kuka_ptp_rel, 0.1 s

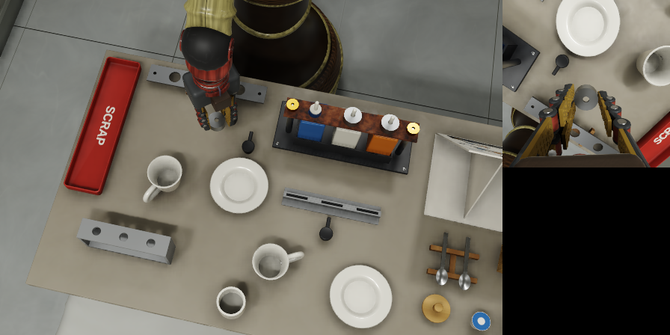R joints -23 26 29 86 0 39 -38, 583 239 126, -1 0 -100, 88 -48 -1, 34. Torso joints 255. Camera 965 582 1221, -29 -19 -94, -57 82 0

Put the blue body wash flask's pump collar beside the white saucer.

PTP_REL {A1 -0.13, A2 1.61, A3 0.61, A4 -0.77, A5 -0.67, A6 -1.37, A7 9.43}
GRIP(27.6)
